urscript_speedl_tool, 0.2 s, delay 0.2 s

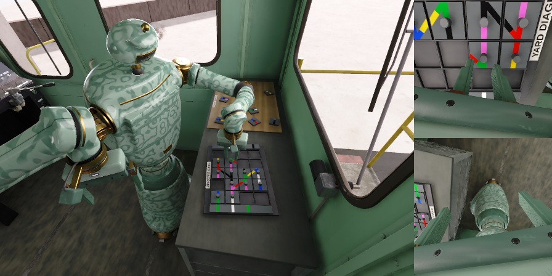R -247 412 249, 0 100 1, -96 1 -28, 110. L 71 609 521, 0 100 -1, -96 0 28, 30. Base. Camera 662, -3 69 72, 100 5 0

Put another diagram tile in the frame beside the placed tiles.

speedl(in_tool([0.000, 0.000, 0.000, 0.00, 0.00, 0.00]), a=5) # right
rq_move(0) # right
speedl(in_tool([-0.244, 0.027, -0.009, 0.02, 0.01, 0.07]), a=5) # left
rq_move(185) # left
set_base([0.000, 0.000, 0.00])
